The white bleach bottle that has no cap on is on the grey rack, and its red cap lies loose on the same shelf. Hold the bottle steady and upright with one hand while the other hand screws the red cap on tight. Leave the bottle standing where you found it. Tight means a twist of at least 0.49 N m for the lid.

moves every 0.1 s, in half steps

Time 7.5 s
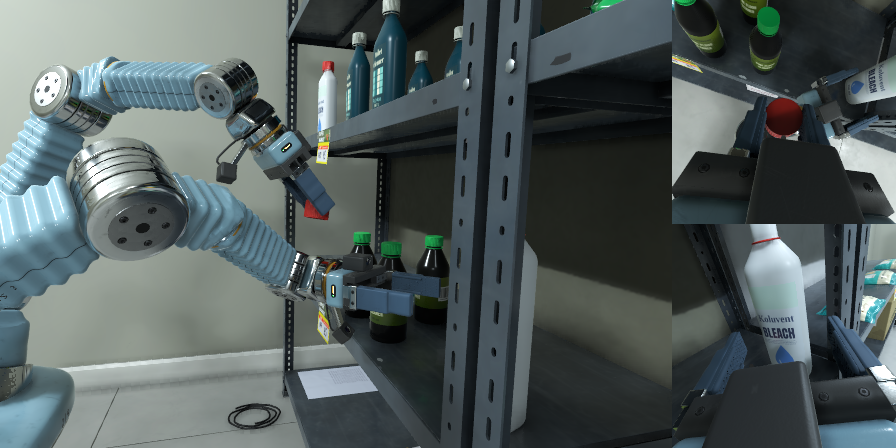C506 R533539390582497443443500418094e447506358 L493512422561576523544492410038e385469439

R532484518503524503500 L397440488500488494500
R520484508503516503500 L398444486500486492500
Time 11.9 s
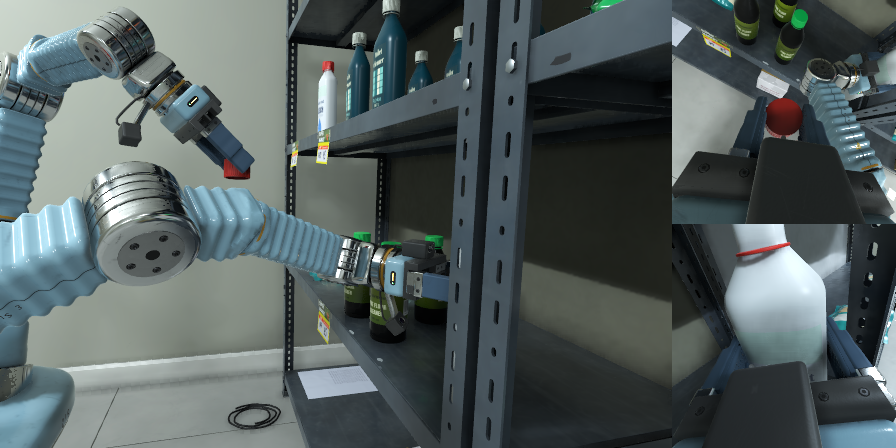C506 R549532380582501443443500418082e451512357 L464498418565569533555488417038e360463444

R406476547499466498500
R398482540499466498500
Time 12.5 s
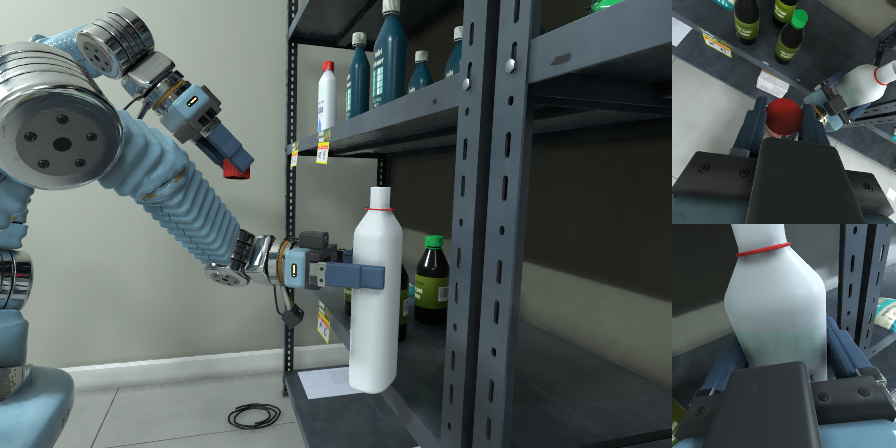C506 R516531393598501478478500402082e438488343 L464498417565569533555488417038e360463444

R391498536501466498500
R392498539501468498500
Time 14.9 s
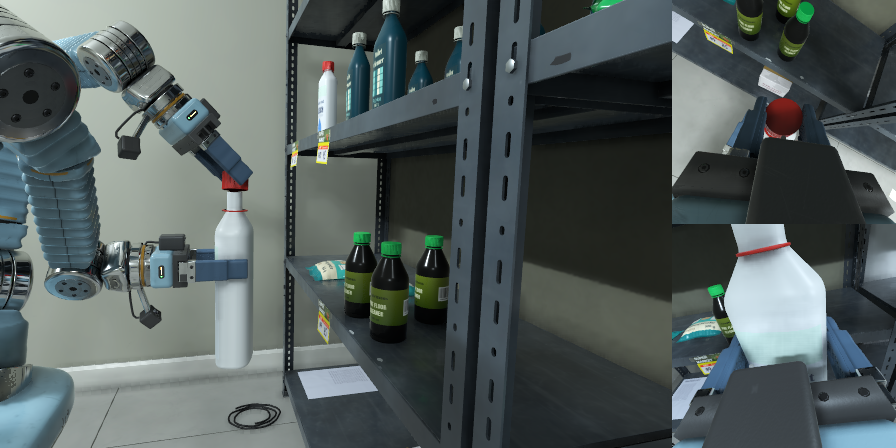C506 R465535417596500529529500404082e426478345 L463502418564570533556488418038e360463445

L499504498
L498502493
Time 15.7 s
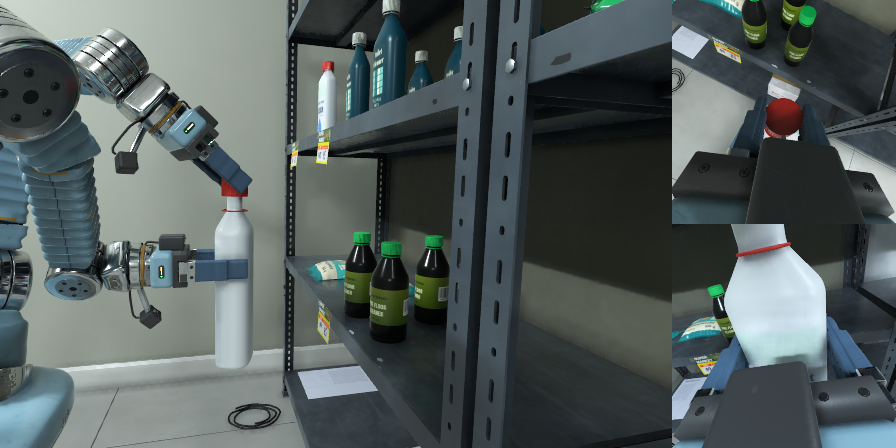C506 R465535417596500529529500404082e426478345 L463505417563565542556499417038e363463442

L498510499
L498510499
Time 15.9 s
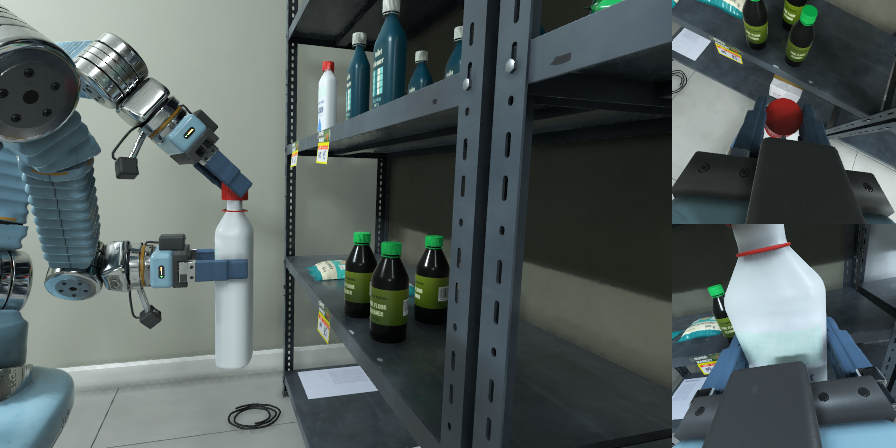C506 R465535417596500529529500404082e426478345 L463506417563565542556500417038e363463441

L498508499
L498506499
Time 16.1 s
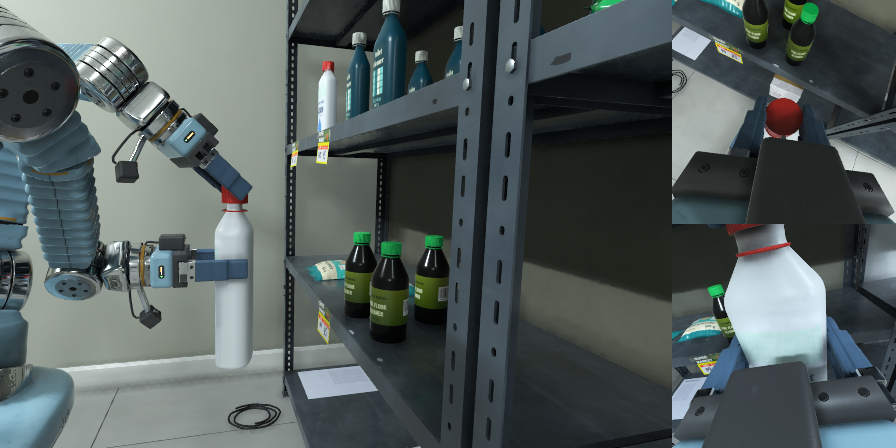C506 R465535417596500529529500404082e426478345 L463507417563565542556500417038e363463441

L498504499
hold
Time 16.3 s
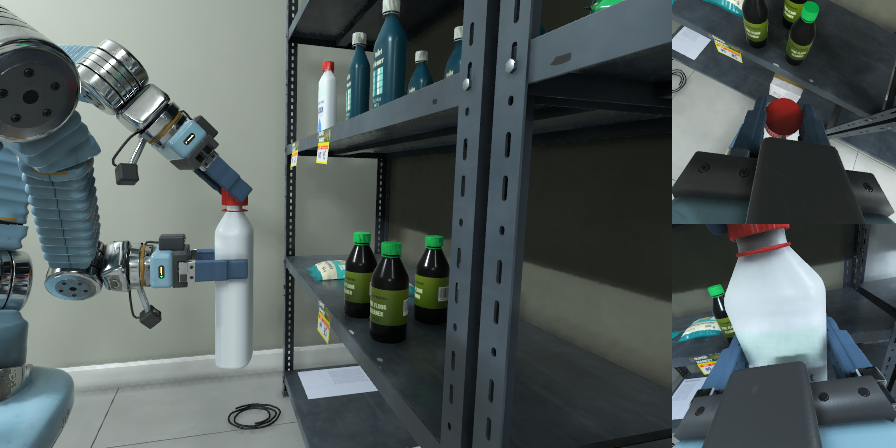C506 R465535417596500529529500404082e426478345 L463508417563565542556500417038e363463441

hold
hold
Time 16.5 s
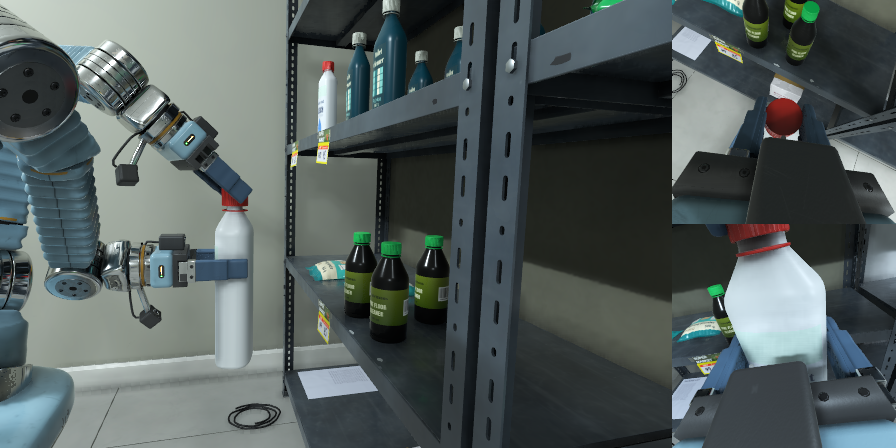C506 R465535417596501529529500404082e426478345 L463508417563565542556500417038e363463441

L498496499500500500516
hold
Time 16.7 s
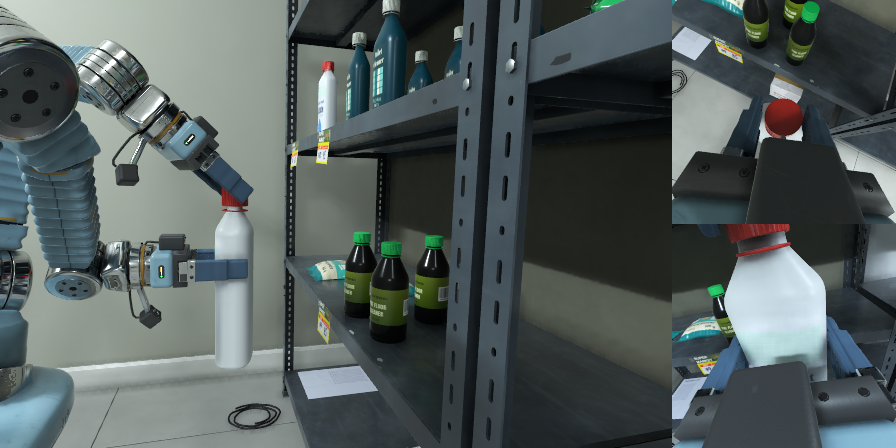C506 R465535417596501529529500404082e426478345 L463508417563565543556500417053e363463441

hold
hold
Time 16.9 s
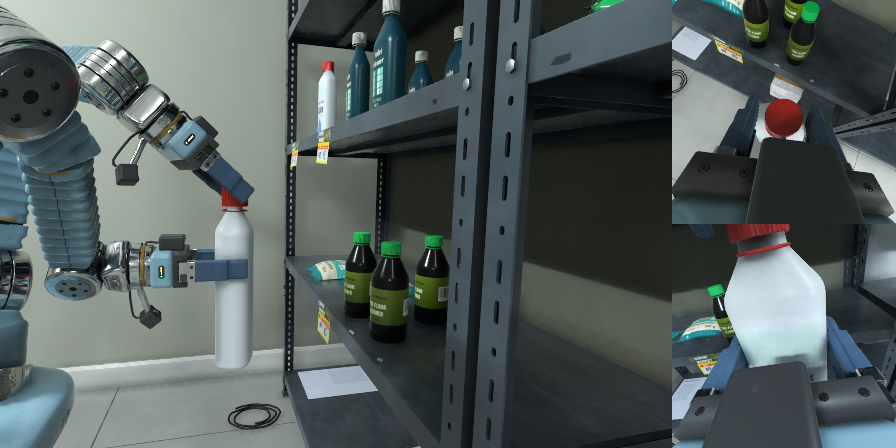C506 R465535417596500529529500404082e426478345 L463508417563565542556500417054e363463441

L498496499497494503500
L499496502488478513500
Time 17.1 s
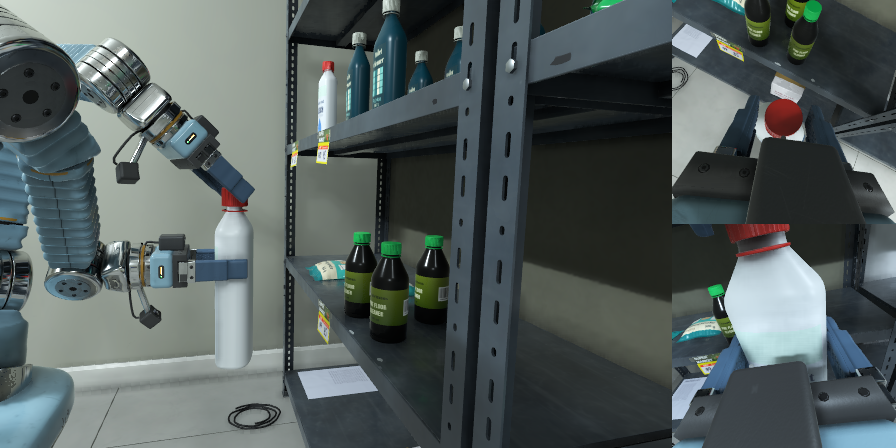C506 R465535417596500529529500404082e426478345 L463508417560567543559500419054e364463441

L499498504478460525500
L498502506467444532500
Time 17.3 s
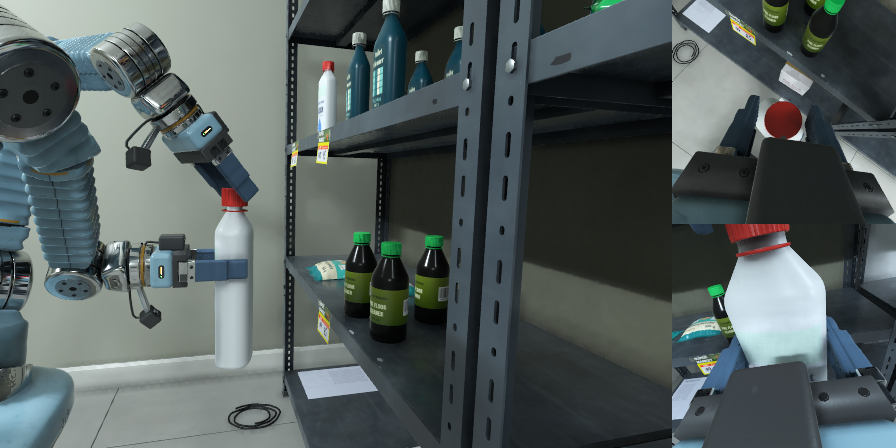C506 R465535417596500529529500404082e426478345 L463508418550574545568499427054e369464438

L494504505459436533500
L493504504451432531500
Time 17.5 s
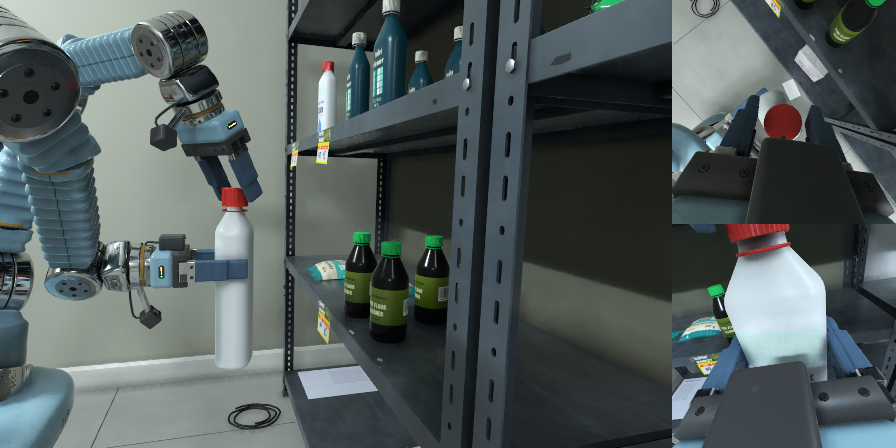C506 R465535417596501529529500404082e426478345 L463509418524588540587499450054e377466434

L492504500446432526500
L491504495444430519500
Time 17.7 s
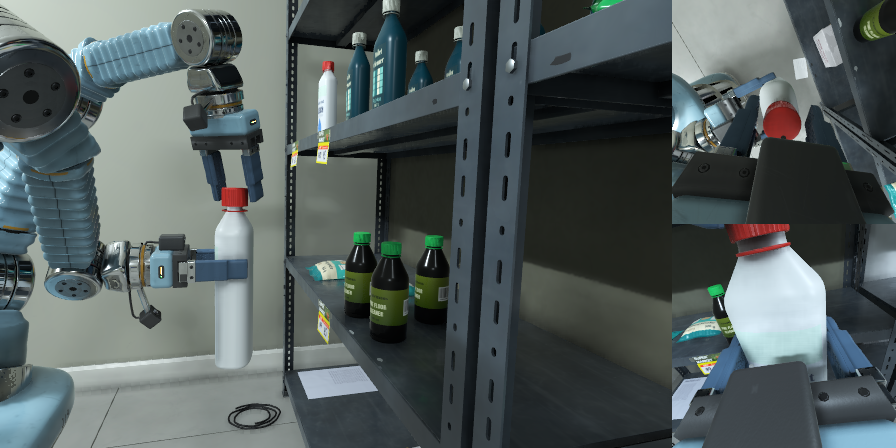C506 R465535417596501529529500404082e426478345 L462510418508596525597499474054e383469433

L491502489448436512500
L494500486459450504500
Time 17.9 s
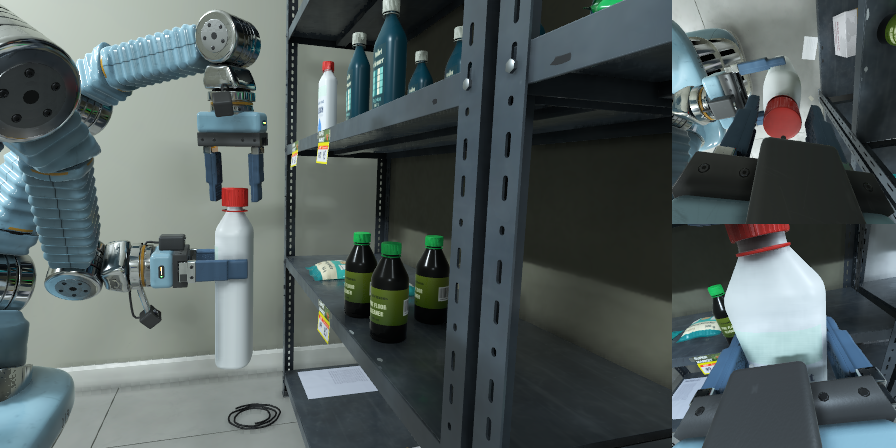C506 R465535417596501529529500404082e426478345 L461510417500600509600500496054e386470435

L498500487473466500460
L498498493485484500460
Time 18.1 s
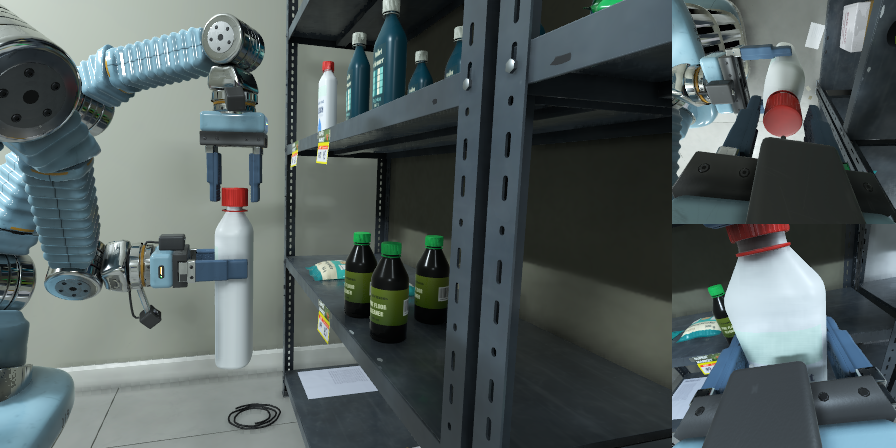C506 R465535417596500529529500404082e426478345 L461510416500600500600500507043e386470436

L499498498496496501460
L498496499500500500490
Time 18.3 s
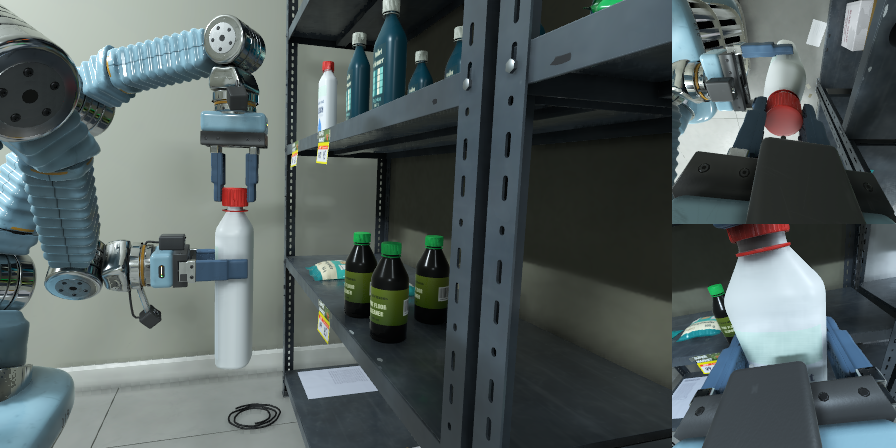C506 R465535417596501529529499404082e425478345 L461510416500600500600500508039e386470437

L498496499501510498490
L498496499501534498490
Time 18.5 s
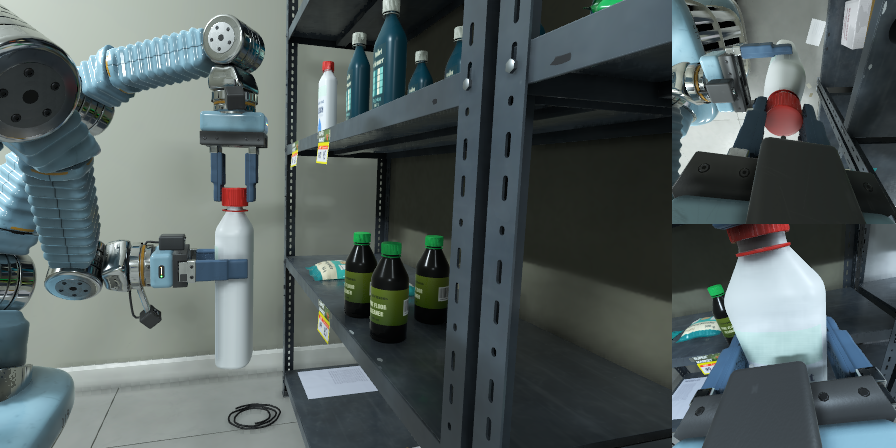C506 R465535417596501529529500404082e426478345 L461510416500600500600500505038e386470437

L498498499500562500500
L498498499500586500500
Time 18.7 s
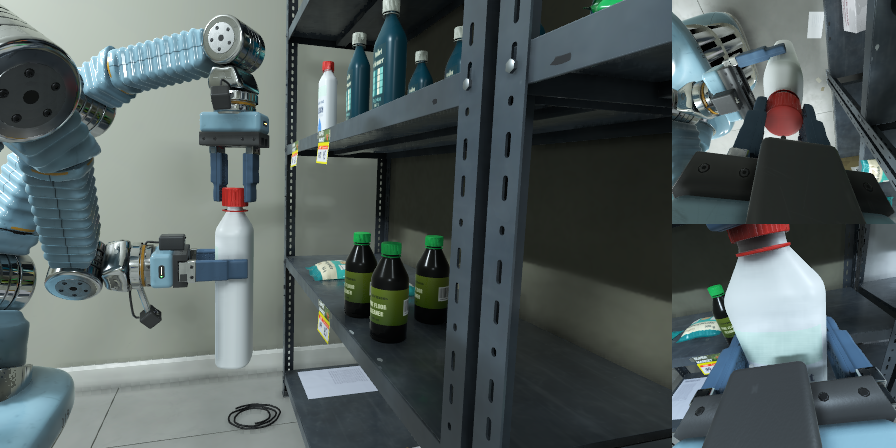C506 R465535417596501529529500404082e426478345 L461511416500600500597500476038e386470438

L498498499501602498500
L498498499501608498500
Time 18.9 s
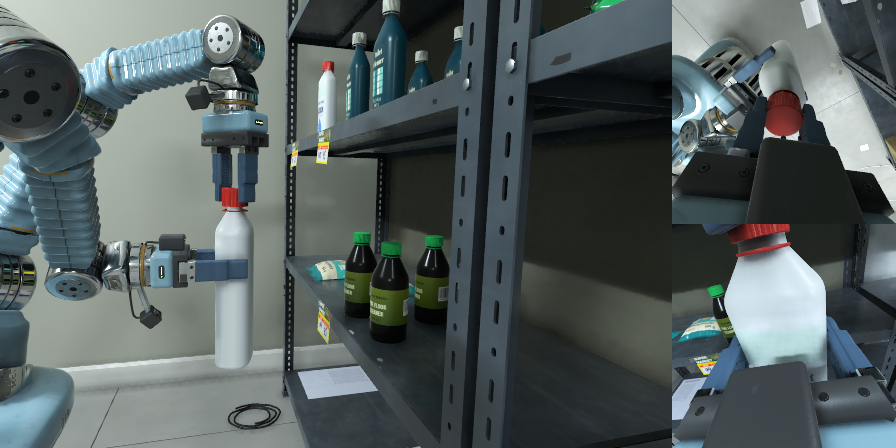C506 R465535417596500529529500404082e426478345 L461511416500600500581500441038e386470439

L498498499501608498500
L498498499501608498500
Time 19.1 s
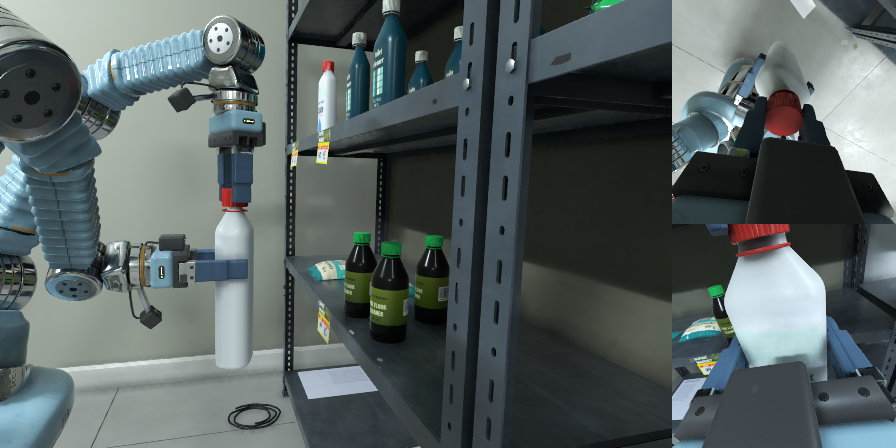C506 R465535417596500529529500404082e426478345 L461511416500600499553499415038e387471440

L500498500501610498500
L500498500501610498500
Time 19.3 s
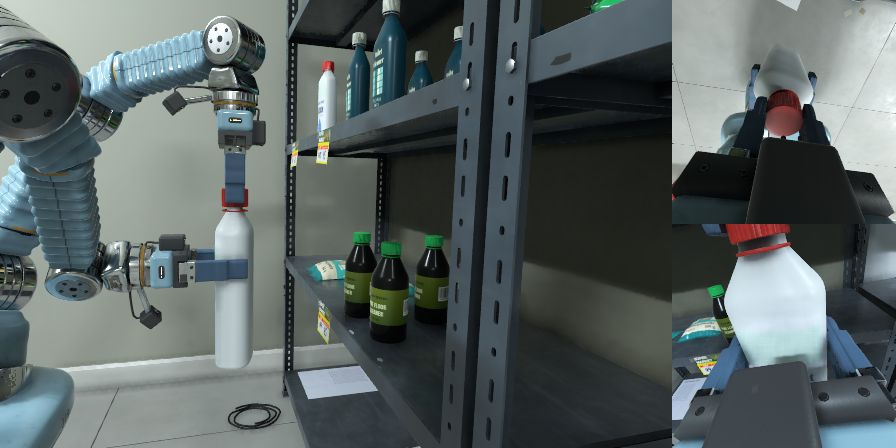C506 R465535417596500529529500404082e426478345 L461511416500600499515499401038e388471441

L500498500501608498500
L498498499501608498500
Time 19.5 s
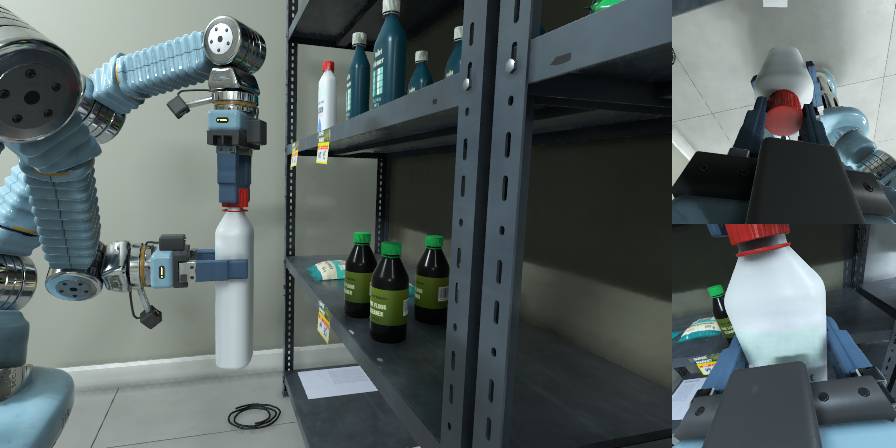C506 R465535417596500529529500404082e426478345 L461511416499600499485499401038e388472442

L498498499501608498500
L499498498501610496500
